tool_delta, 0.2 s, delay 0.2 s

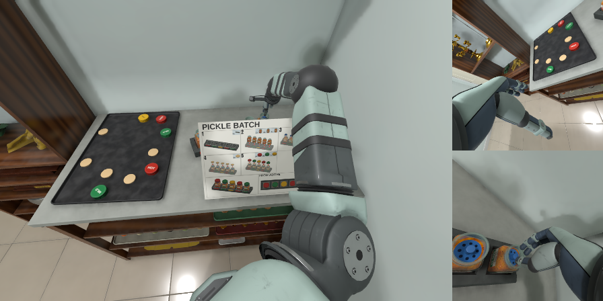R 191 511 696, 0 100 0, 19 0 98, 13, tips 13 27 105, 19 53 106, 5 51 105, -8 35 50. L -382 318 33, 0 100 0, 62 0 -78, 81, tips 13 10 103, 18 -89 104, 3 -89 105, -11 -90 102. Base. Head -39 49. Camera 640, 0 75 66, 100 0 0

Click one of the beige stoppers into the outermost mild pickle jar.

R575478482500500488503t500498500i500500500m500502500r500499504 L499500500500500500500 E500500
